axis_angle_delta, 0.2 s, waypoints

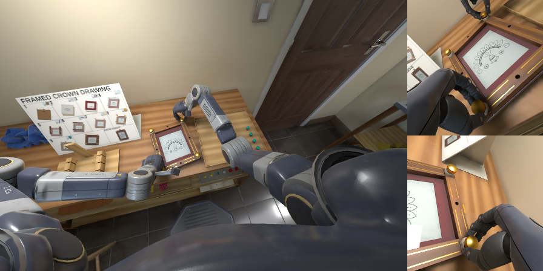R 620 -6 855, 1 0 -100, 50 87 0, 15, tips 16 31 124, 24 61 126, 6 61 126, -10 43 56, -22 42 51. L 348 128 853, 0 -1 -100, -100 0 0, 17, tips 14 -31 124, 23 -62 125, 6 -62 125, -10 -40 62, -21 -40 55. Base. Head -13 57. Camera 102 -14 1467, 52 -12 -84, -22 -97 0

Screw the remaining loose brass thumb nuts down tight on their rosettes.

right position: 0.0 0.0 0.0; rotation: 0.10 0.06 -0.99 0.4; gripper: 0.1; thumb: -0.1 2.9 -1.2; index: -0.3 -1.6 -0.6; middle: 0.0 -1.5 -0.6; ring: 0.0 0.0 0.0; little: 0.0 0.0 0.0
left position: 0.1 0.0 0.0; rotation: 0.22 -0.22 -0.95 0.4; gripper: 0.2; thumb: 0.5 -2.9 -1.2; index: -0.2 1.4 -0.5; middle: 0.0 1.3 -0.6; ring: 0.0 0.0 -0.3; little: 0.1 0.1 -0.1
base: 0.0 0.0 0.0
head: 0.1 -0.1
